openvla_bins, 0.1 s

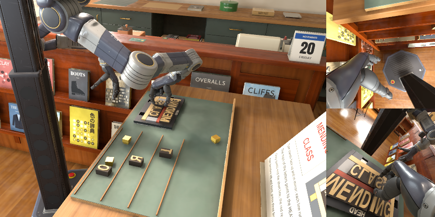R -15 -25 1216, -6 86 51, -96 -19 21, 23, tips 15 20 124, 15 72 125, 6 45 63, -10 43 55, -22 41 51. L -295 -81 1408, -51 85 16, -81 -41 -42, 96, tips 15 12 123, 21 -106 124, 4 -106 125, -13 -107 122, -28 -104 102. Base. Camera 645, 3 -86 -51

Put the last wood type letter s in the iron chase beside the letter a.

128 128 128 128 128 128 22 128 128 128 128 128 128 128 128 128 128 128 128 128 128 128 128 128 128 128 128 128 255 128 128 128 128 128 128 128 128 128 128 128 128 128 128 128 128 128 128
